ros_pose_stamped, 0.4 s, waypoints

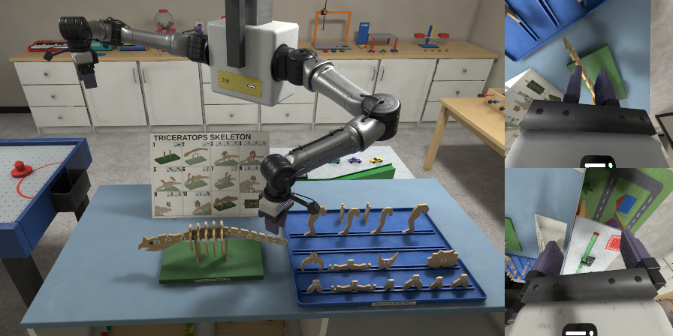R 463 -388 420, 0 0 -100, -40 -91 0, 94. L 495 415 174, 0 0 -100, 100 -2 0, 24. Base. Camera 1126 765 813, -70 -47 -53, -56 83 0
right_pose: {position: {x: 0.4626, y: -0.3882, z: 0.4199}, orientation: {x: -0.978, y: 0.207, z: -0.001, w: 0.002}}
right_gripper: {position: 0.0940}
left_pose: {position: {x: 0.4946, y: 0.4153, z: 0.1739}, orientation: {x: -0.716, y: -0.698, z: 0.002, w: 0.001}}
left_gripper: {position: 0.0240}
base: {forward: 0.0000, left: 0.0000, turn_left: 0.000}

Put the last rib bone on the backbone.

right_pose: {position: {x: 0.4628, y: -0.3880, z: 0.4197}, orientation: {x: -0.978, y: 0.207, z: -0.001, w: 0.001}}
left_pose: {position: {x: 0.4601, y: 0.4877, z: 0.1545}, orientation: {x: -0.533, y: -0.846, z: 0.002, w: 0.000}}
base: {forward: 0.0000, left: -0.0001, turn_left: 0.000}
